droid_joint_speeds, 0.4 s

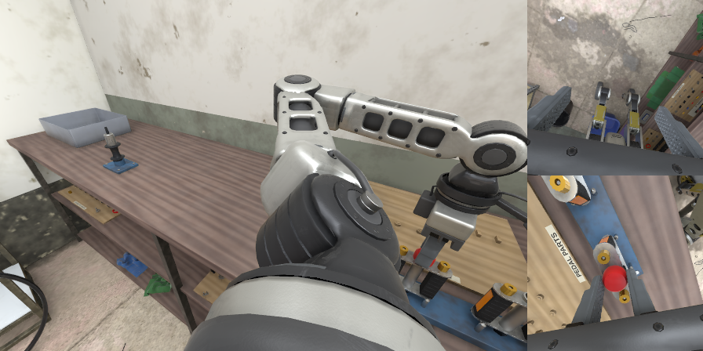R joints 120 70 59 131 82 85 5, -153 -411 136, 0 -1 -100, 48 88 0, 30. L joints 136 21 -114 76 -48 97 -132, 452 109 357, 0 0 -100, 0 -100 0, 110. Torso joints 411. Base. Head -74 32. Camera 64 -86 457, 23 -82 -52, -96 -27 0

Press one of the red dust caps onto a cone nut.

[0.00, -0.01, 0.02, 0.00, 0.00, -0.02, 0.23, 0.78, 0.00, 0.00, 0.00, 0.00, 0.00, 0.00, 0.00, 0.00, 0.000, 0.000, 0.000, 0.000, 0.00, 0.00]
